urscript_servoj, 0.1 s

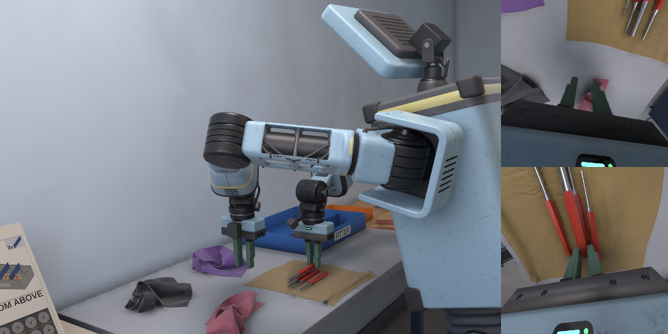R joints 96 19 -106 101 -100 73 -8, 403 -45 36, 0 0 -100, 100 3 0, 13. L joints 116 34 -123 100 -83 63 -29, 471 189 93, 1 -1 -100, -100 1 -1, 26. Torso joints 495. Base. Camera -379 1241 534, 61 -78 -14, -79 -61 -5
servoj([1.6741, 0.3345, -1.8576, 1.7579, -1.7518, 1.2693, -0.1373]) # right
rq_move(225) # right
servoj([2.0278, 0.5916, -2.1521, 1.7426, -1.4464, 1.0911, -0.5141]) # left
rq_move(194) # left
set_torso([0.495])
set_base([0.000, 0.000, 0.0000])

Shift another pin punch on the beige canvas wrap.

servoj([1.6686, 0.3328, -1.8603, 1.7530, -1.7564, 1.2656, -0.1384]) # right
rq_move(255) # right
set_base([0.000, 0.000, 0.0001])
